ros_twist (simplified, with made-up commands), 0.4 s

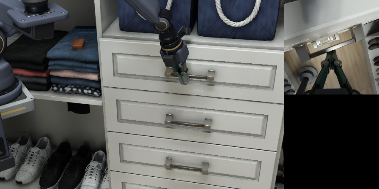R 678 -12 873, 36 0 -93, 46 -87 18, 0. Camera -36 -956 1486, 44 75 -49, 85 -52 -2

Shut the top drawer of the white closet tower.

twist: {linear: {x: 0.007, y: 0.006, z: 0.000}, angular: {x: 0.00, y: 0.00, z: 0.00}}
gripper: {position: 0.000}
